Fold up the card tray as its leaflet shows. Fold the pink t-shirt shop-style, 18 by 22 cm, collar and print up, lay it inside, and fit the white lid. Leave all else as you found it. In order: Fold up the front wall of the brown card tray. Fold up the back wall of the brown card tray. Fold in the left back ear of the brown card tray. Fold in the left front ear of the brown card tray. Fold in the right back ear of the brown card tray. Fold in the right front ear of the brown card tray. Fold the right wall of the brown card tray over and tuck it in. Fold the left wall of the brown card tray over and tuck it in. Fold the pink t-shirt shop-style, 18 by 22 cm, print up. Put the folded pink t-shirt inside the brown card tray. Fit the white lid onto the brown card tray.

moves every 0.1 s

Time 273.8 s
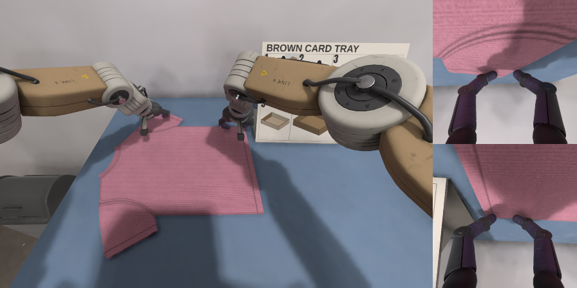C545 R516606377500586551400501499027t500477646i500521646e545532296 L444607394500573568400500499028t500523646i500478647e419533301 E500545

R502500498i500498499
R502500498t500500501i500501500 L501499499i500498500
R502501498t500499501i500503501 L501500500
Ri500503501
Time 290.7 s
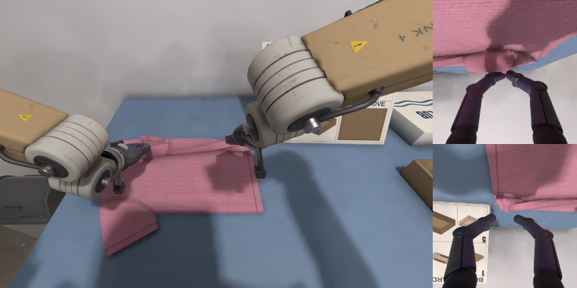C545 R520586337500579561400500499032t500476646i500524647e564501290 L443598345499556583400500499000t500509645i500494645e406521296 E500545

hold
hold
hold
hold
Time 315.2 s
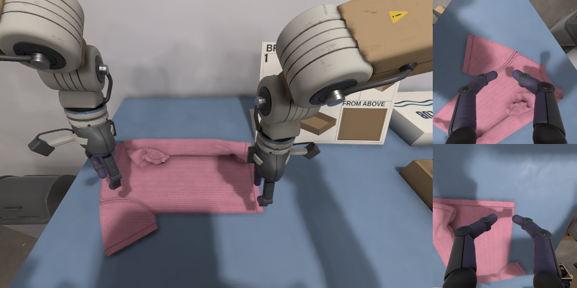C545 R524593306500600500501500400026t500478646i500521647e571498289 L440586310487598484422500563026t500522646i500479646e411497286 E500545

L506502516502491499500
L508503520503489498500
L509503522503488498500
L509503522503488498500t500501500
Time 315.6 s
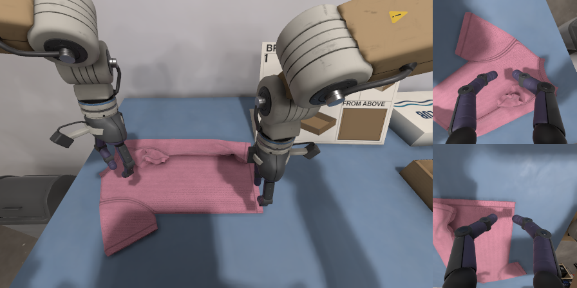C545 R524593306500600500501500400026t500478646i500521647e571498289 L443588318492599485413501550026t500522646i500479646e415500289 E500545

L509502522503488498500
L509502522503488498500
L508504521503488498500
L507505521503488498500
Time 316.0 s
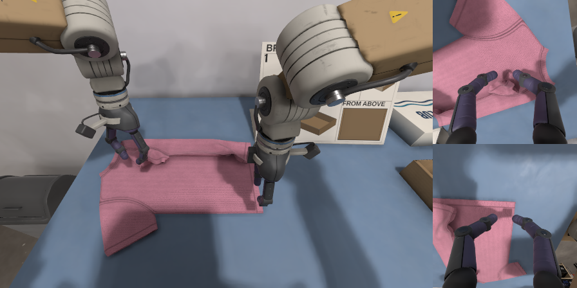C545 R524593306500600500501500400026t500478646i500521647e571498289 L447590328497599487406502533027t500522646i500479646e419504292 E500545

L507509519501490499500
L506513515500492500500
L504517510499495500500
L502520507499497500500
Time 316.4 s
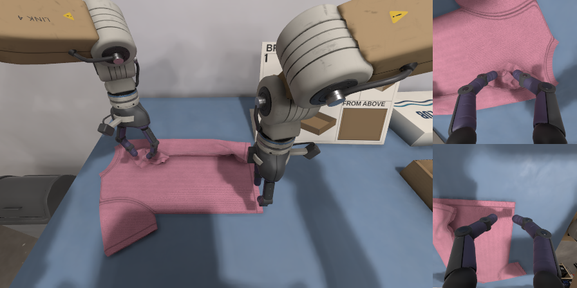C545 R524593306500600500501500400026t500478646i500521647e571498289 L449596335500599486402503521027t500522646i500479646e426511296 E500545

L501518503
L501512499
L500505498
L500501498
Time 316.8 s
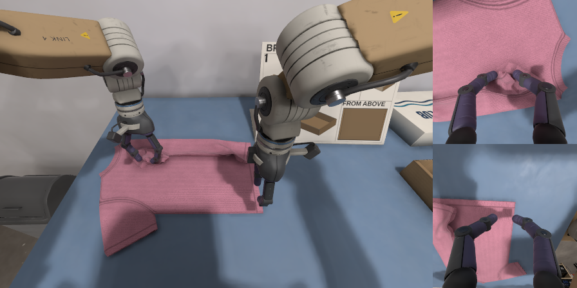C545 R524593306500600500501500400026t500478646i500521647e571498289 L449602336500599486402503520027t500522646i500479646e427515298 E500545

hold
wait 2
Lt500499500i500501500
L500499499t500494499i500508498
L500499499500499500500t500495500i500504500
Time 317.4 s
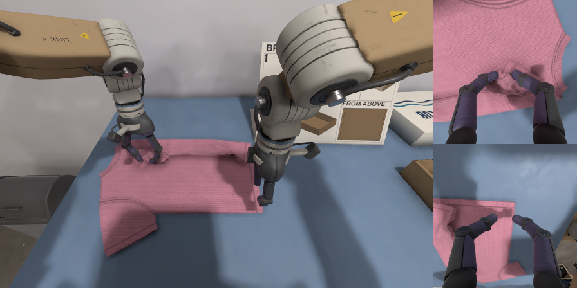C545 R524593306500600500501500400026t500478646i500521647e571498289 L449602337500599486402503520020t500519646i500483646e427515298 E500545

L500500498t500493498i500510497
Lt500482493i500525489
Lt500472485i500538476
Lt500476487i500533479
L500499498t500476486i500533478
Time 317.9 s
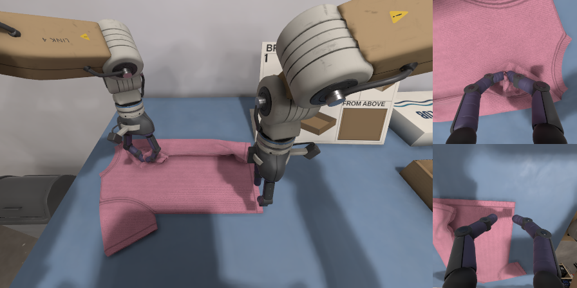C545 R524593306500600500501500400026t500478646i500521647e571498289 L449603336500599486402503519000t500510643i500493642e426515298 E500545

Lt500476486
Lt500475485i500534477
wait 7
L499498497501500499500
L499497496502500499500
L498496494502500500500
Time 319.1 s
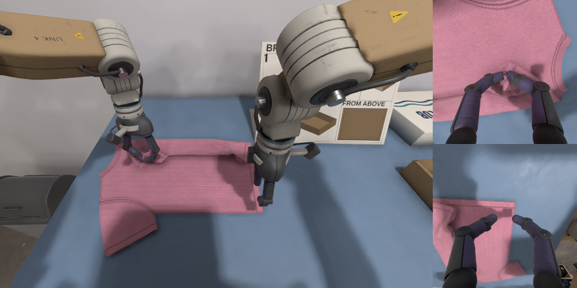C545 R524593306500600500501500400026t500478646i500521647e571498289 L449602336501599487402503520000t500510643i500493642e424515297 E500545

L497496492502500500500
L497496491502500500500
L497497491503500500500
L498498491
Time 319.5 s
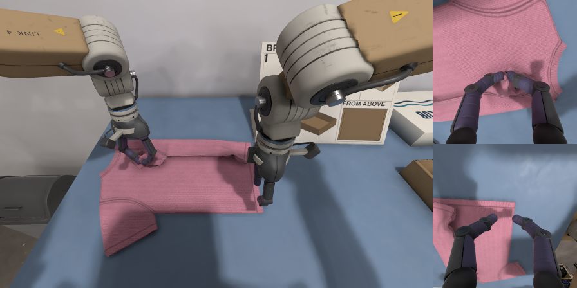C545 R524593306500600500501500400026t500478646i500521647e571498289 L448601333501600491402502520000t500510643i500493642e418513296 E500545

L498499491502500500500
L498500491502500500500
L497500490502500500500
L498501491502500500500e492497497
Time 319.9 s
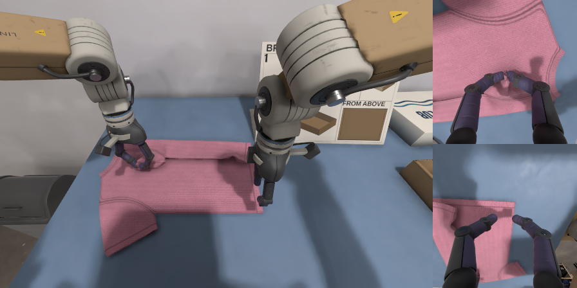C545 R524593306500600500501500400026t500478646i500521647e571498289 L446602330500600494402502520000t500510643i500493642e413512295 E500545

L499502491502500500500
L499501493502500500500
L499500495
hold
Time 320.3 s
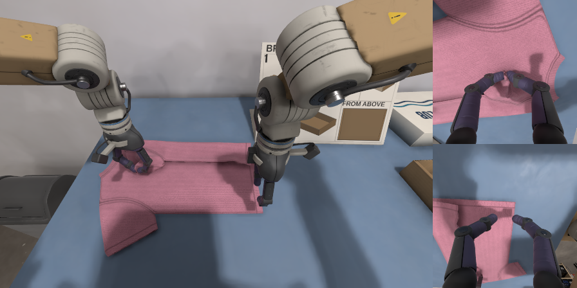C545 R524593306500600500501500400026t500478646i500521647e571498289 L446603327501600497402501520000t500510643i500493642e410511294 E500545

L500499498
hold
hold
hold
L501496503
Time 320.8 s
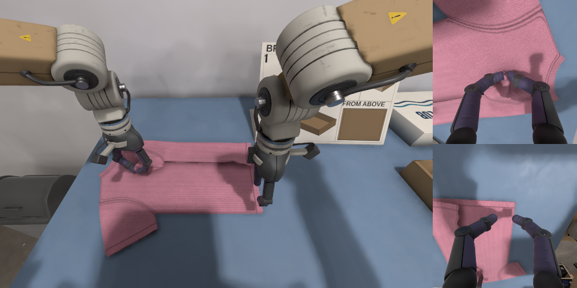C545 R524593306500600500501500400026t500478646i500521647e571498289 L446603327501600497402501520000t500510643i500493642e410511294 E500545

L501492509501499500500
L501487514
L502484518500499501500
L503482519502498501500
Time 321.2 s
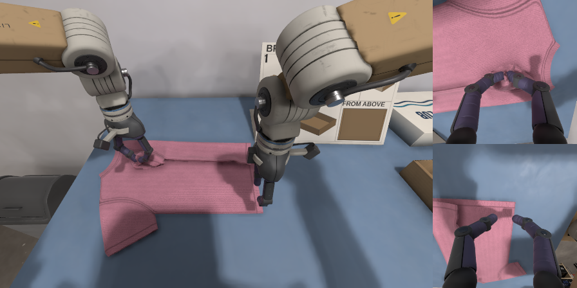C545 R524593306500600500501500400026t500478646i500521647e571498289 L446598334500600497402501518000t500510643i500493642e414510294 E500545

L504481520505497501500
L503480520506497500500
L503479520506497500500
L503479521506497500500
